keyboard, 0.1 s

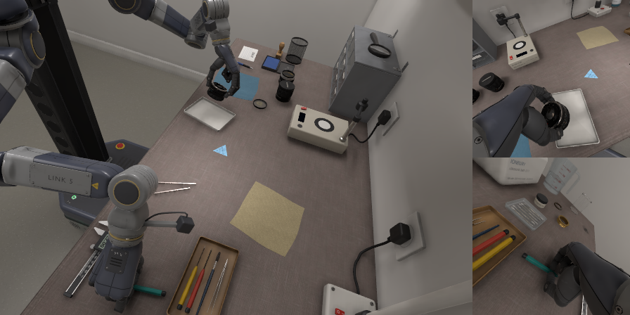R -123 600 134, 0 100 -1, -19 -1 -98, 0, tips 18 36 106, 19 55 107, 7 44 65, -10 42 58, -21 41 53. L 19 509 742, -33 91 -26, -92 -24 30, 55, tips 15 -14 125, 24 -84 126, 7 -85 125, -10 -43 55, -22 -42 51. Camera 596, 12 75 65, 99 -16 0

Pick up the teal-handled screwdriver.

R> d3 w7 e4 L> x15
